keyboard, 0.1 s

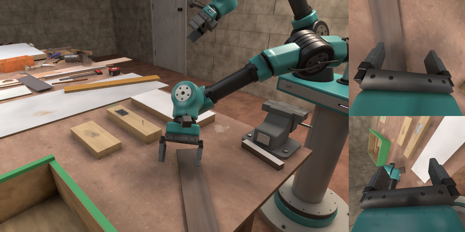R 73 127 982, -71 58 -40, 0 57 82, 94. L 11 414 530, -14 76 -63, -98 -1 20, 94. Camera 471, -1 46 89, 100 1 0

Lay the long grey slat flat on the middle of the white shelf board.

L> d6 q3
